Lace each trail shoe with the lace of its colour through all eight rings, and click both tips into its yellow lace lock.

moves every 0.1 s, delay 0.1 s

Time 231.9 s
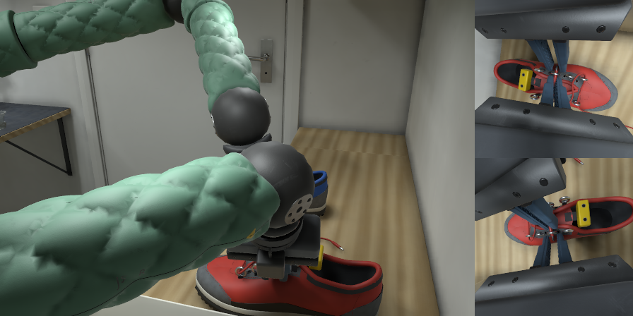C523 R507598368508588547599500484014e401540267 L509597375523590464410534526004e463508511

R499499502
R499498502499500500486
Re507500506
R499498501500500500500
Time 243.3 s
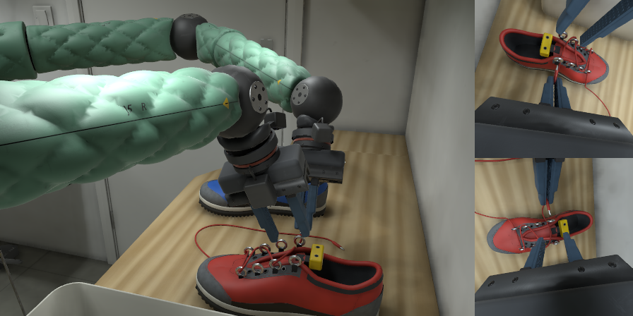C523 R513586374537593508591466476036e409521276 L521595392485583446404500527004e462531529

R503502504
R505506506
R506508507500501500500
R506510507 L499499500501500500500
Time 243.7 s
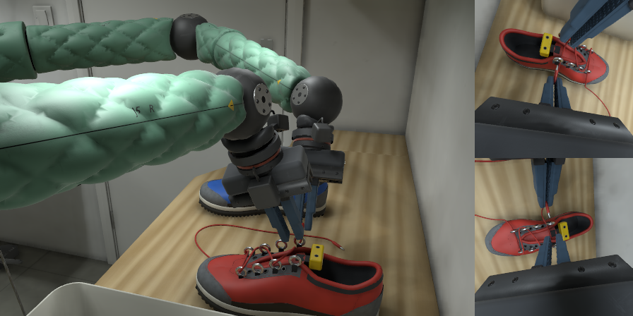C523 R515588376537593508591466476010e411522277 L521595392485583446404500527004e462531529

R505510505 L499500498
R503509503 L498501496502499500500
R501507501 L497501495503499499500
R499504501e505505505 L497499494
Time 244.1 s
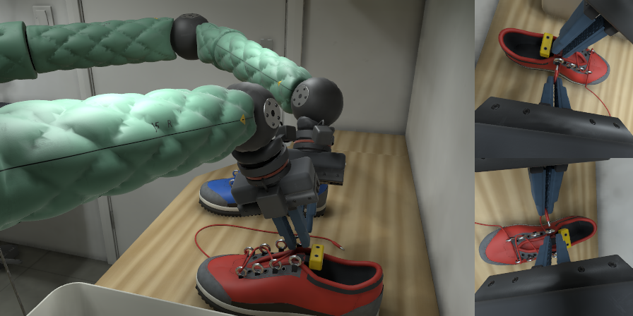C523 R518593378537593507591466475010e414524280 L521596391485584448404500526004e463531527

R498501502e504503504 L497498493
R498499502e504504504 L497498492
Re504505504 L497499492
L497499493
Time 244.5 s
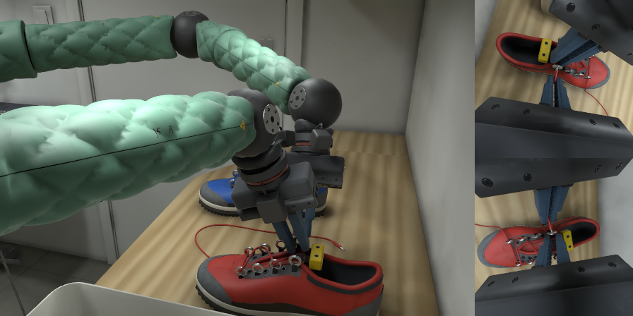C523 R517594378537593507591466475010e414524280 L520596388486585449404500526004e464530524

L497498494
L497497496
L498498498
hold
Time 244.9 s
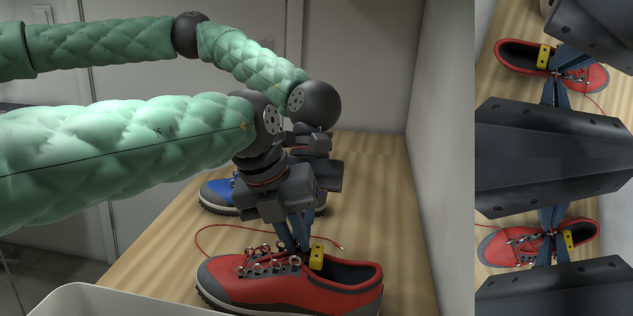C523 R517594378537593507591466475010e414524280 L519596385486585449404500526004e464530522

R499499501500500500490
hold
hold
hold
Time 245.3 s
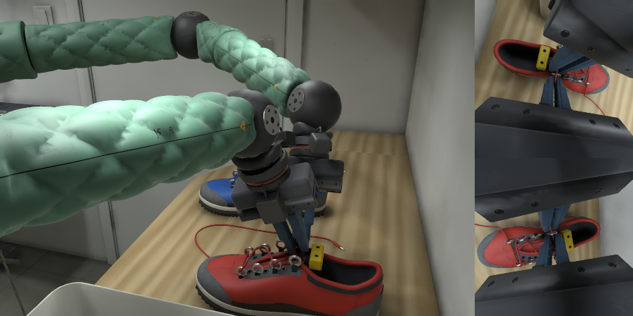C523 R517595378537593507591466475005e414524280 L519596385486585449404500526004e464530522

L499498501500500500510
hold
hold
L499498500
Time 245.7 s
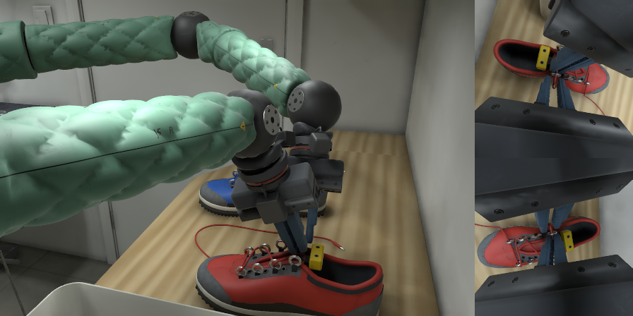C523 R517595378537593507591466475004e414524280 L519596385486585449404500526014e464530522

R499498500
R499498499499500500500 L499497503
R498497498498501500500 L499495506500500500522
R497497496495502501500 L499493511e500502501
R496496495493503502500 L499491514e499501504
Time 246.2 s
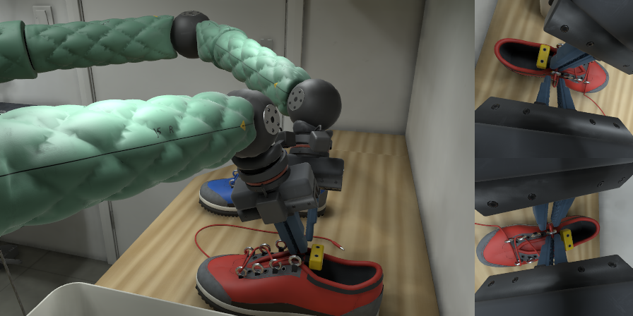C523 R517594378537593506591466475004e414524280 L519595386486585449404500526014e464529523

R496496495492503502500 L500489516e499500504
R497497495493503502500 L500490515
R498497496495502501500 L499492511
L499494507
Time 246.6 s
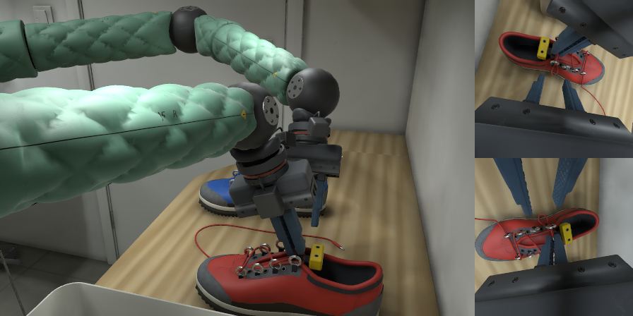C523 R516594375534594495591466475004e416520283 L519592392486585449404500526036e462527528

R498498500499500500500
hold
hold
R499499500
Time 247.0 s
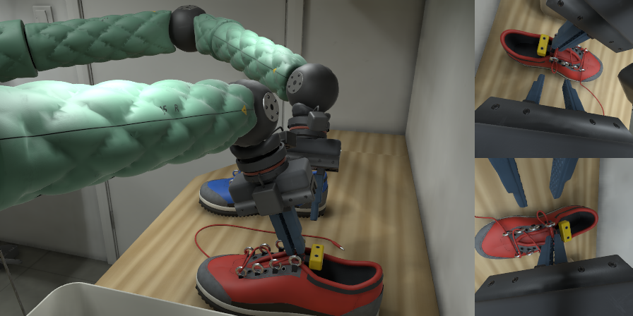C523 R516593375534594492590466475004e416519284 L519591393486585449404500526036e462526529

hold
R499497499501500500500
R499496499503499500500
R499494498504498499500 L499498501
R499492497505498498500
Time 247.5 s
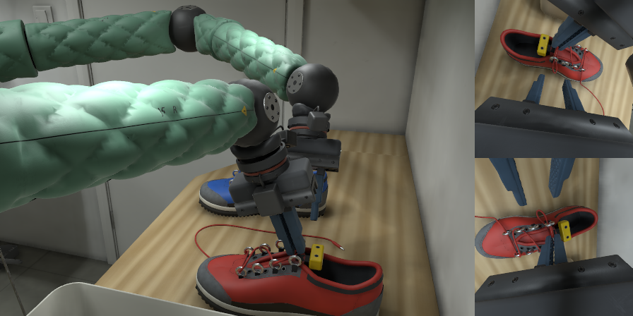C523 R516593374534594495591466475004e415520283 L519591393486585449404500526036e462526529

R498491496
R497492496
R497493495497501501500e504496505
R497494493494502502500
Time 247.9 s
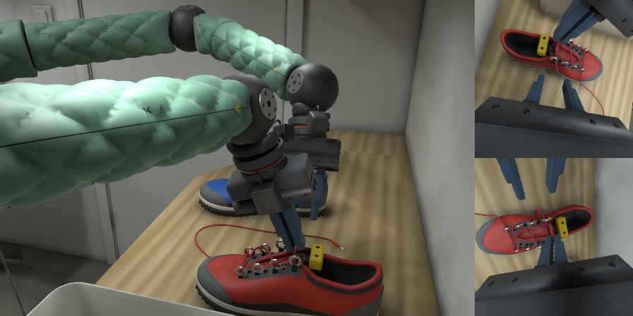C523 R515590372535594499591466475004e412520279 L519591394486585449404500526036e462526530

R497495494494502502500
R497497496496502501500
hold
R499498500499500500500
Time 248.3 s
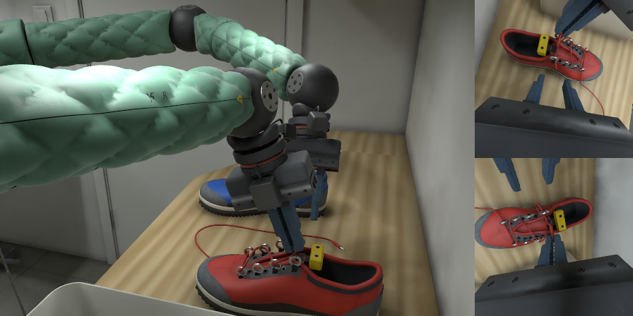C523 R515588370533594491591466475004e413517281 L519591394486585449404500526036e462526530

hold
hold
R498497501504500500500 L499495500499501499478
R497495502509499500500 L500491499497502498500
R498493503516498499500 L501486497495503497500
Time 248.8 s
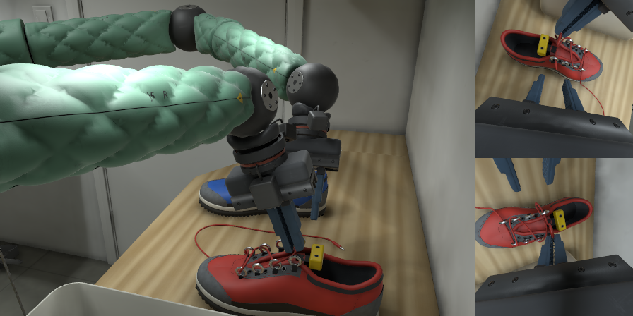C523 R514588370533594492591467474004e413517280 L519590394486585449404500527036e462526530

R499494504521497499500 L503482494494504496500
R502497506524497499500e487531482 L505480491493505496500
R507500507525497498500e490534486 L507482489493505496500
R510501508525497498500e491537489 L506485489493504497500
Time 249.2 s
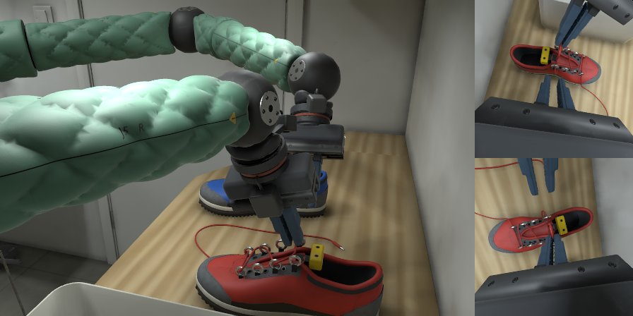C523 R515586372534592520591473469004e406526272 L521583391487581442406508532014e461528531

R510502508525497498500e493539491 L504489489494503498500
R509502508524497498500e496541496 L501496490497502498500
R508499507521498497500 L499497490
R504500505514499497500 L496503493
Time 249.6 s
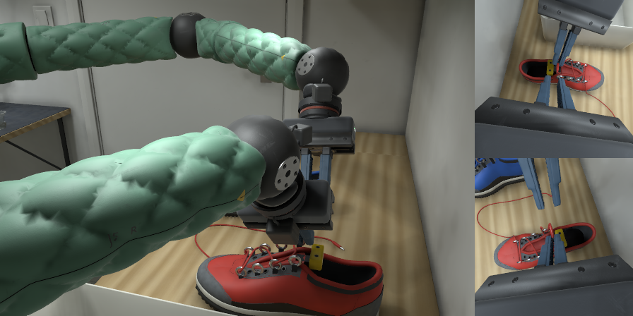C523 R519588375534577554592483465004e401540266 L523579386487576437408514536014e462530528

R502499503508499498500 L497502496
R501498502504499499500
L499499500
hold
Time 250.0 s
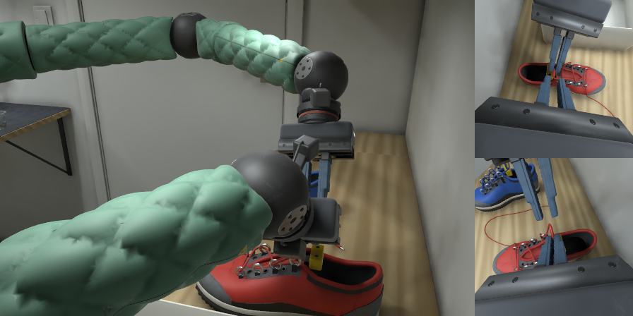C523 R521588376536567565592486464004e399548265 L522581383487577437408514536014e463530527

hold
L499500499
L498502497499500500500
L497506494
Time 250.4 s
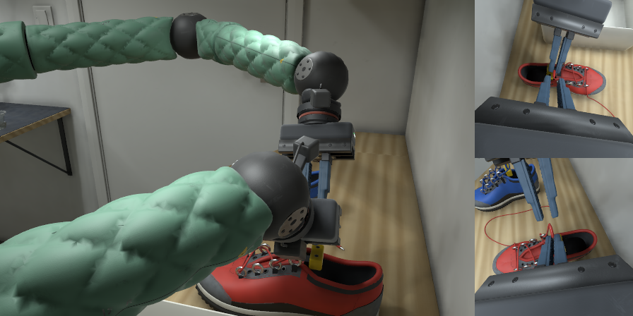C523 R521588376536567565592486464004e399548265 L523581383487577437408514536014e463531526

L497508492
L498507492
L498505494
L498502497
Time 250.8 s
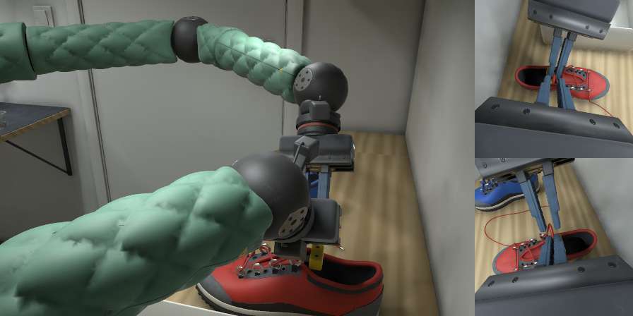C523 R521588376536567565592486464004e399548265 L522585379487576436408514536014e464533523

L498499499499500500486
hold
L499499501
hold
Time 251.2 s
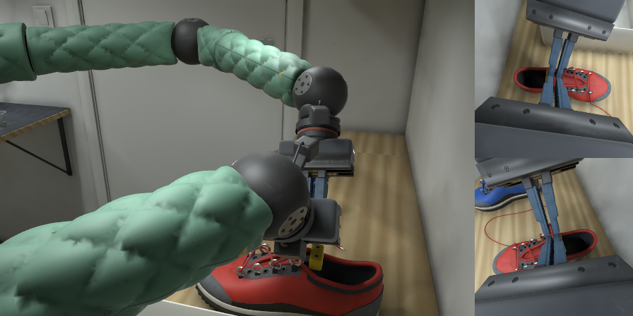C523 R521588376536567565592486464004e399548265 L521585378487576436408515536005e464534523

R499499501500500500510
hold
hold
hold
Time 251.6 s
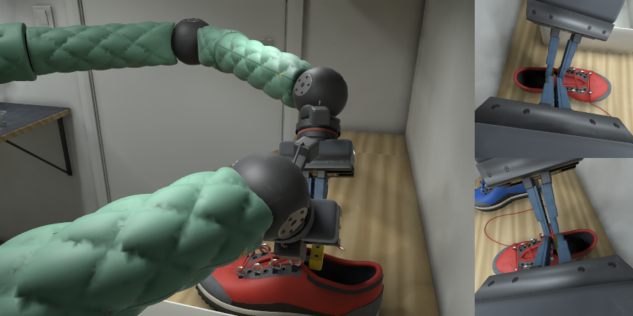C523 R521588376536567565592486464014e399548265 L522586378487576436408515536004e464534523

R499498500
R497498493499499502500
R494497483497499504540
R492495469495498506540e497495497 L499498501501499500500
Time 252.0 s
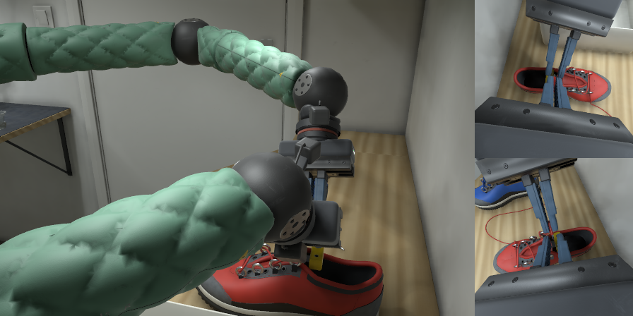C523 R520588373534568565593487465024e398548265 L522586378487576436408515536004e464534523

R491492458493497508525e496492496 L499498501504499499500
R491491454493496509500e497492497 L500499500510499498500
R492491453493496509500e498491498 L501500499516497497500
R493492462494497507500 L501500499521496496500
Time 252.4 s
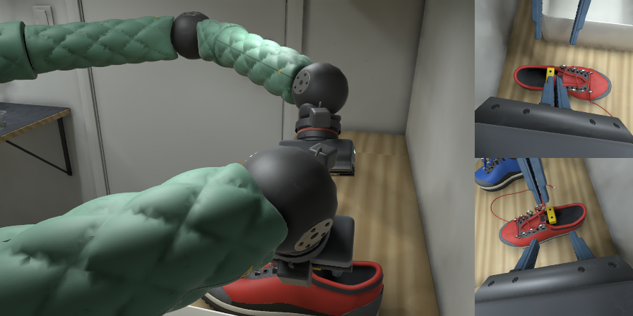C523 R517585355522577559595495470060e394544261 L522586378489582444407512536004e465530520

R495493473495498505500 L501500500524496495500
R497496487497499503500 L502500501525496495500e502466449
R499498496 L502499501525496495500
L502498500525496495500
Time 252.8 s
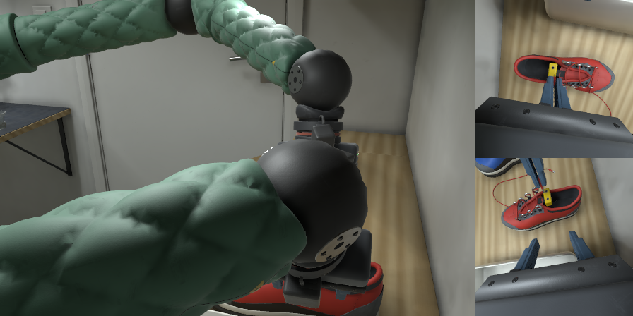C523 R515584344515582556596500473060e392540259 L523587377499597475406507533004e465513505

R499498501 L501498500525496496500
L500497501524496496500
L500497501522496497500
L500498501517497498500
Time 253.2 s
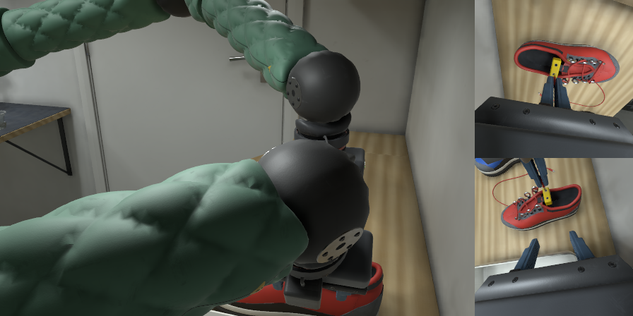C523 R515584344515582555596500473060e392540259 L524587377505599511404502529004e463501483

L499499500510498498500
L499499501504499499500
hold
hold
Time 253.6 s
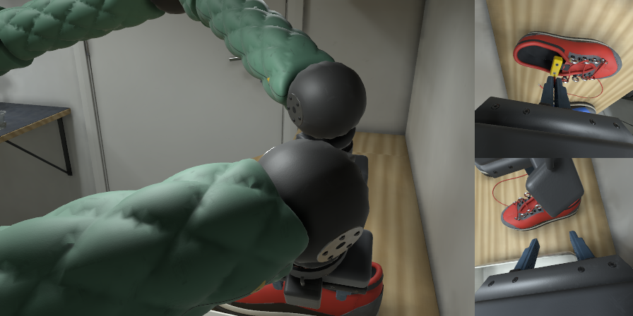C523 R515584344515582555596500473060e392540259 L524587376507597525404500526004e461499472

hold
hold
hold
L499499502
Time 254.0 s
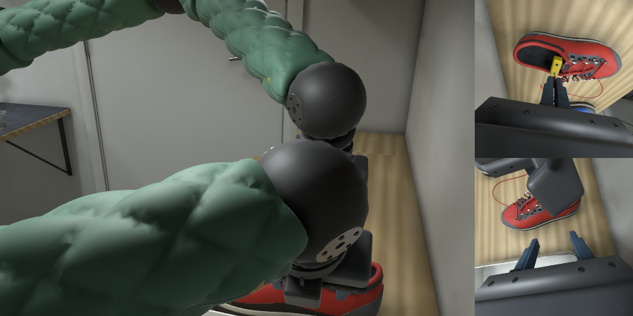C523 R515584344515582555596500473060e392540259 L524587376507597525404500527004e461499472

L499500502499500500500
L499502502
L500503502498500500500
L500503501
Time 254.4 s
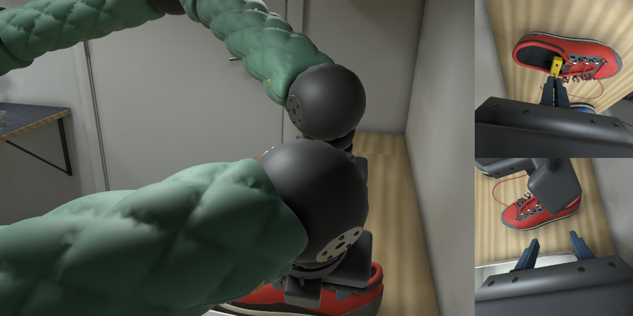C523 R515584344515582555596500473060e392540259 L524588377507597524404500527004e462500473

L499504501
L498504501
L499505501
L499506501e502511490
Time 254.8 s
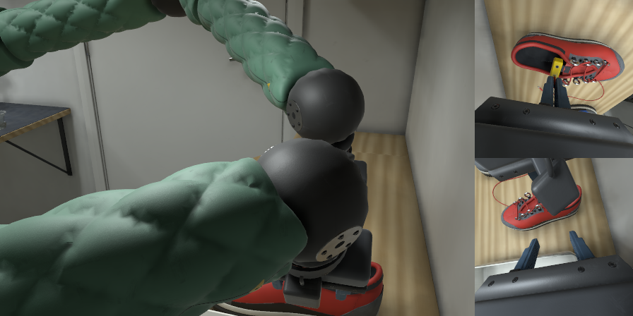C523 R515584344515582555596500473060e392540259 L524589377507597523404501527004e462501473

L499507502e502511490
L499508502
hold
L499505502
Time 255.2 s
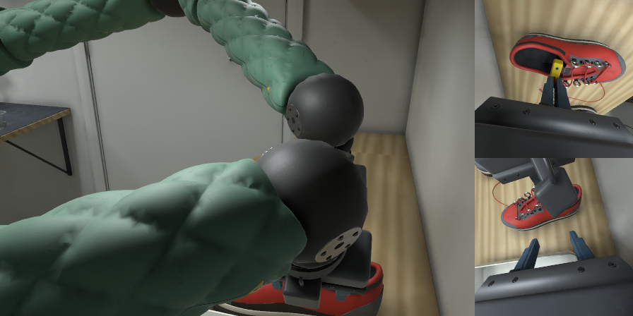C523 R515584344515582555596500473060e392540259 L524591377507597522404501527004e462501473

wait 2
L499504502
L499503502
L499500502
L499498501
L499496501
L499495501
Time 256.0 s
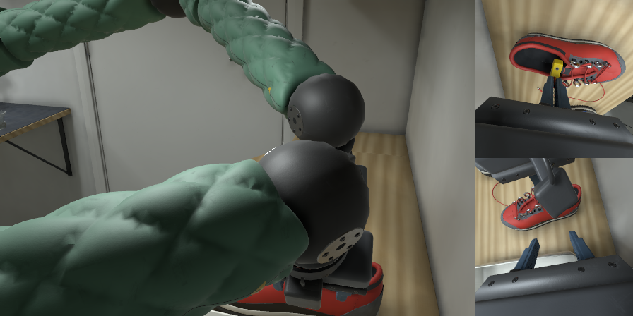C523 R515584344515582555596501473060e392540259 L524591377506597523404500526004e462501473

hold
L498495501
hold
hold
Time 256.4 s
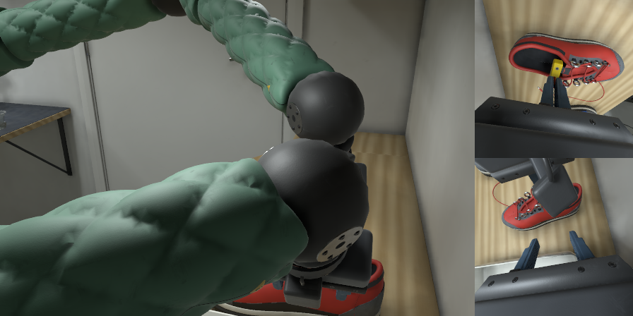C523 R515584344515582555596500473060e392540259 L524590377507597522404500527004e462500473

hold
L499499501
L499499501
L499500501
L499501501500500500512
hold
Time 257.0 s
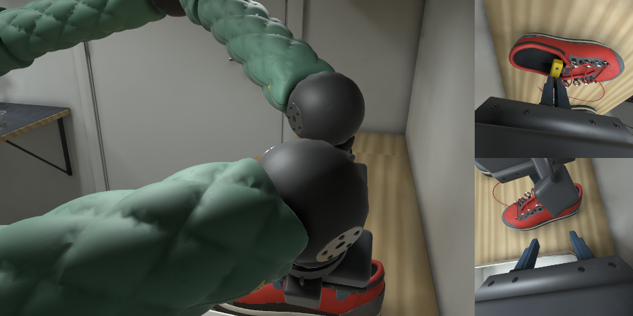C523 R515584344515582555596500473060e392540259 L524590377507597522404501527004e462500473

hold
hold
L499498502
L499495502
L499491501500500500520
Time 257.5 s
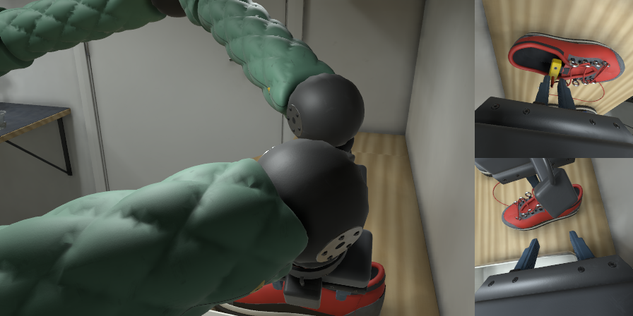C523 R515584344515582555596500473060e392540259 L524590377507597523404500527016e462501473

L499486501
L499481502
L500478505
L500477506
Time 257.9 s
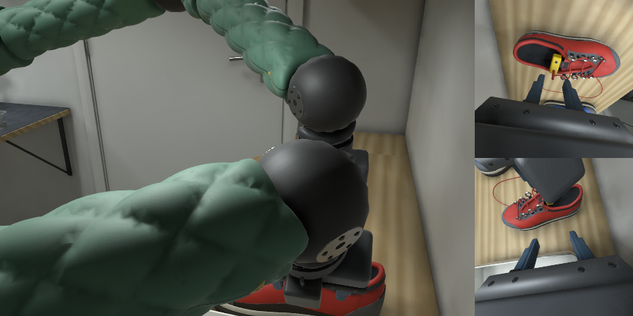C523 R515584344515582555596500473060e392540259 L524584377507597523404500527036e461498474

L501480506
L500486505
hold
L499497502
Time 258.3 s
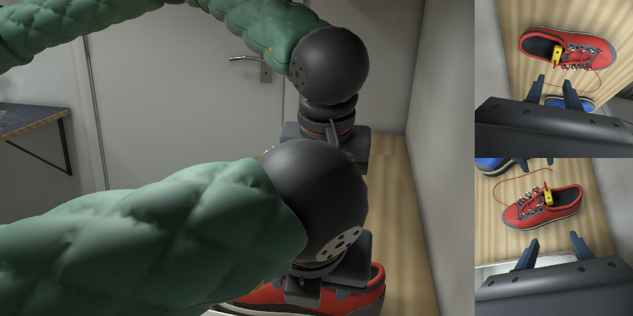C523 R515584344515582555596500473060e392540259 L525577379507597523404500527036e460495476

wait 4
L499498502
hold
hold
hold
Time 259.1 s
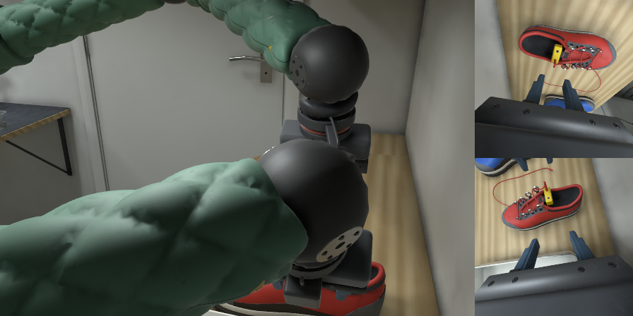C523 R515584344515582555596500473060e392540259 L525577379507597523404500527036e460494476

R504496509498498500500 L495499510498500500500
R511494518496495501500 L490499520495500501500e503504521
R520490531493492501500 L486499535491500502500e502502542
R526487539491490501468e550489545 L481500546489501503500
